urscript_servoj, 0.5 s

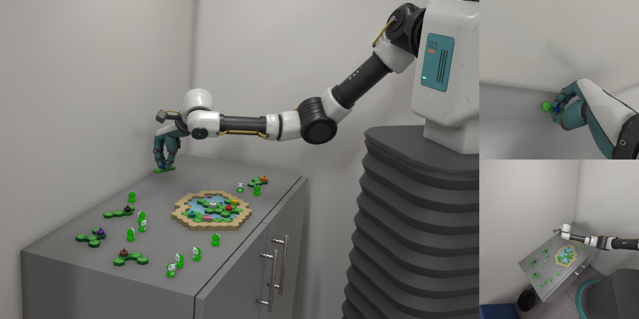R joints 22 29 67 -7 -70 64, 493 -566 53, 4 -3 -100, 36 -93 4, 9, tips 15 34 124, 24 56 125, 6 59 125, -9 41 60, -20 40 54. Torso joints 397. Base. Camera 895 1029 607, -35 -89 -31, -94 34 7
servoj([0.3892, 0.5133, 1.1682, -0.1187, -1.2214, 1.1165])
rq_move(232)
set_thumb([0.015, 0.034, 0.124])
set_index([0.024, 0.056, 0.125])
set_middle([0.006, 0.059, 0.125])
set_ring([-0.009, 0.041, 0.060])
set_little([-0.020, 0.040, 0.054])
set_torso([0.397])
set_base([0.000, 0.000, 0.0000])

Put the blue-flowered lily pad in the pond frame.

servoj([0.1464, 0.6552, 1.6833, 0.2627, -1.2393, 0.6985])
rq_move(255)
set_thumb([0.017, 0.044, 0.121])
set_index([0.022, 0.050, 0.123])
set_middle([0.006, 0.054, 0.123])
set_ring([-0.010, 0.041, 0.057])
set_little([-0.021, 0.041, 0.052])
set_base([0.000, 0.000, 0.0002])
